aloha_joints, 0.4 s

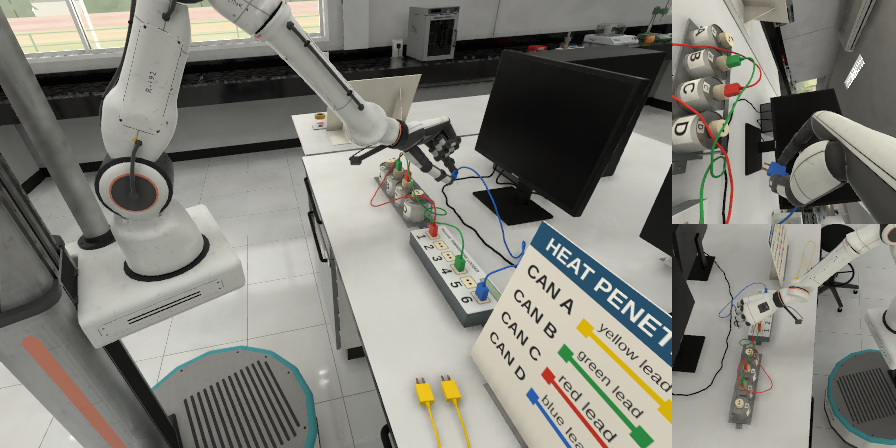R joints 12 21 119 -4 -30 -30, 747 -141 186, 50 -49 -71, 84 48 26, 8, tips 24 45 177, 22 86 179, 9 64 89, -14 61 79, -31 59 72. Torso joints 533. Camera 75 -687 590, 42 71 -56, 85 -53 -4
[0.207, 0.367, 2.069, -0.063, -0.518, -0.530, 0.06, 0.024, 0.045, 0.177, 0.022, 0.086, 0.179, 0.009, 0.064, 0.089, -0.014, 0.061, 0.079, -0.031, 0.059, 0.072, 0.533]

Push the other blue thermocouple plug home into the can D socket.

[0.210, 0.345, 2.149, -0.479, -0.715, -0.487, 0.00, 0.025, 0.059, 0.173, 0.024, 0.071, 0.174, 0.009, 0.064, 0.088, -0.015, 0.062, 0.079, -0.031, 0.059, 0.073, 0.533]
